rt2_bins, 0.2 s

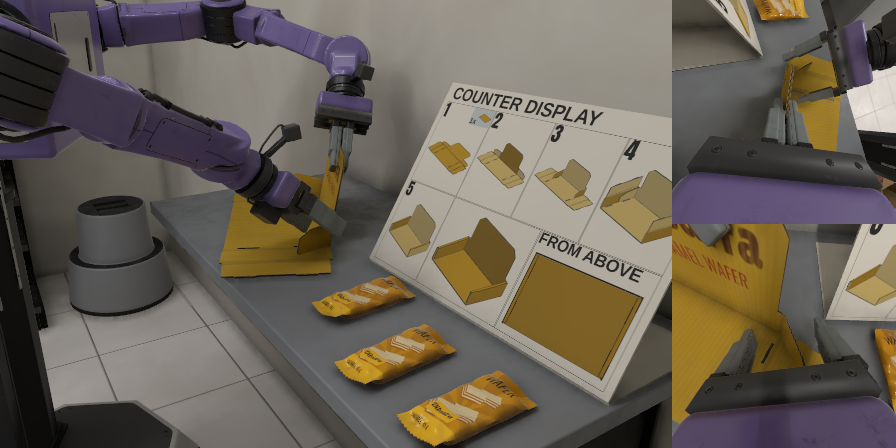R 523 -177 46, 69 28 -66, 54 -82 21, 80. L 563 -92 123, -14 -63 -76, -98 1 18, 7. Base. Camera 462 -1072 386, 9 93 -35, 100 -10 0

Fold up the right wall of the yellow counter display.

0 125 131 124 128 128 121 29 128 128 128 128 128 128 255 128 128 128
